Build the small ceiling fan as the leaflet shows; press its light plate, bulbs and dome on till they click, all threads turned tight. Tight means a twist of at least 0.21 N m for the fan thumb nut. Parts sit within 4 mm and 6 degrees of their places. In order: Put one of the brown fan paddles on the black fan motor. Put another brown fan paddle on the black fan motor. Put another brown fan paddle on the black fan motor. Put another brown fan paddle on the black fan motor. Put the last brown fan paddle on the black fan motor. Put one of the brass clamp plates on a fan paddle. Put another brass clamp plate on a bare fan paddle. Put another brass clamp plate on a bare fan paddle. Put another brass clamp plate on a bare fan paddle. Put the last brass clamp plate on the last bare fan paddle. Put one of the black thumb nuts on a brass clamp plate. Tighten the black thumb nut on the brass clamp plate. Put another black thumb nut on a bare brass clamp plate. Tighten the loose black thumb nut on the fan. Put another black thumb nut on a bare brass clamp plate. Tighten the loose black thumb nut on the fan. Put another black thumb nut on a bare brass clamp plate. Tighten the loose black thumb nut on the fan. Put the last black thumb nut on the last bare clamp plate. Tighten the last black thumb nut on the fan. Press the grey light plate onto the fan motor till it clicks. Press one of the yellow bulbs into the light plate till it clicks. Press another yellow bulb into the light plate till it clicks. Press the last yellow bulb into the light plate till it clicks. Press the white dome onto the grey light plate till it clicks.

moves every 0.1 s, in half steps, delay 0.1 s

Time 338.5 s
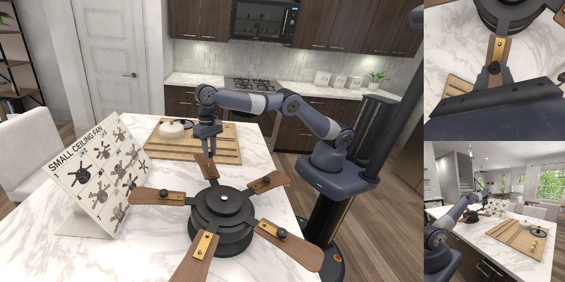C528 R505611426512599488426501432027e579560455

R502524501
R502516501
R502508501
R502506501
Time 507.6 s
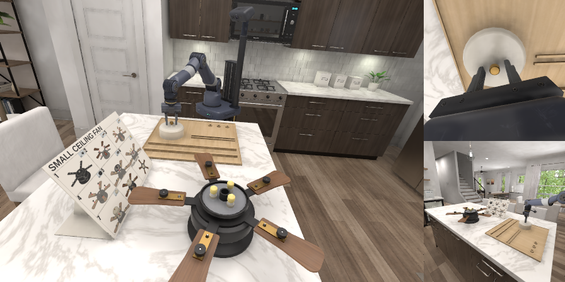C528 R447634545500600500597500523045e480549619

R500498504500500500468
hold
hold
hold
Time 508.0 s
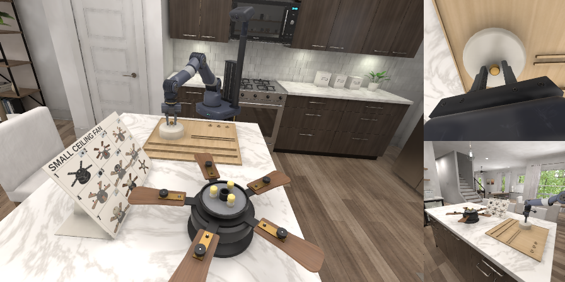C528 R447635545500600500597500523030e480549619

hold
hold
hold
R501498503500500500490
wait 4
R499462502
R497426505
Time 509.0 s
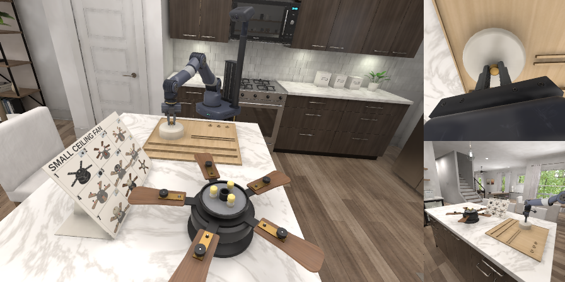C528 R447635545500600500597500522021e480549619

R480412519498504499500
R462422536500510500500
R440428556500516500500
R426432569500518500500
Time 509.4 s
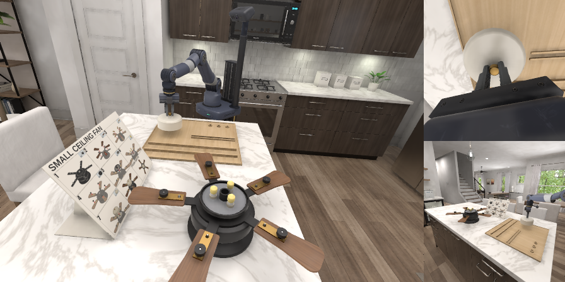C528 R443619549500600500598500519021e480544624

R416436577500520500500
R415442579500522500500
R414444581500522500500
R415446579500522500500
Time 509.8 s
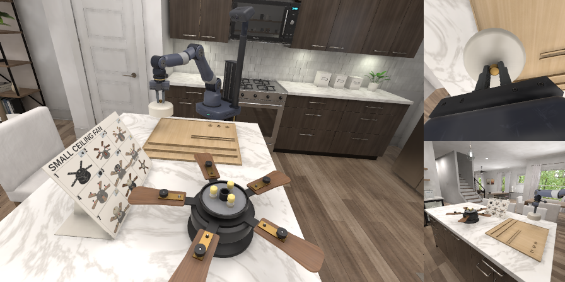C528 R425605565500600500600500504021e474537634

R416444577500522500500
R416444577502522501500
R426452569503518499500
R435458560501516498500
